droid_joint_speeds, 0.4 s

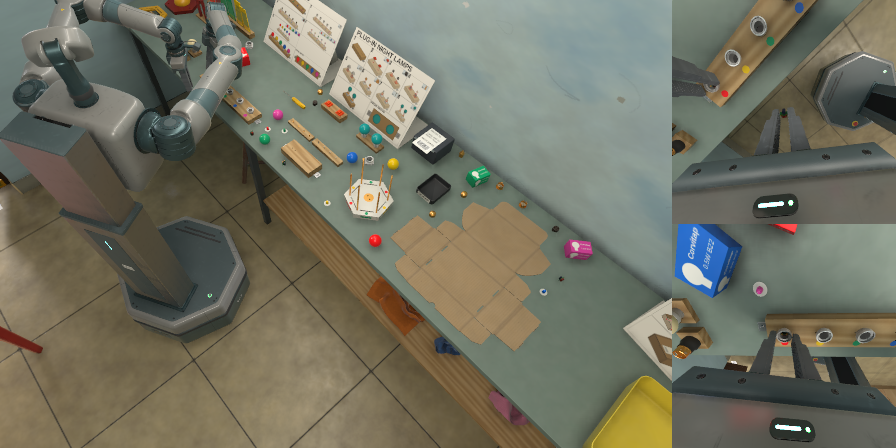R joints 81 -1 -81 39 -84 93 80, 712 47 52, -26 21 -94, -64 -77 1, 29. L joints 99 22 -104 108 94 -78 19, 547 51 95, 0 0 -100, -91 -42 0, 15. Torso joints 638. Base. Camera -629 -972 1364, 50 16 -85, 32 -95 1

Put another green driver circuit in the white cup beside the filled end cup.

[0.04, 0.09, 0.01, 0.17, 0.01, 0.04, 0.02, 0.77, 0.00, 0.00, 0.00, 0.00, 0.00, 0.00, 0.00, 1.00, 0.000, 0.000, 0.000, 0.000]
